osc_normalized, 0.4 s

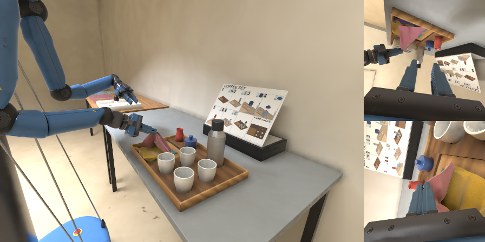R 474 -136 941, 90 -11 -43, -43 -43 -79, 2. L 487 188 1030, 30 -80 -52, 94 35 1, 30. Base. Camera 172 -850 1233, 52 80 -30, 84 -54 2

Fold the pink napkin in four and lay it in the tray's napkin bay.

[-0.043, -0.046, -0.054, 0.178, -0.179, 0.011, 0.98, 0.000, 0.000, 0.000, 0.000, 0.000, 0.000, 0.35, 0.000, 0.000, 0.000]
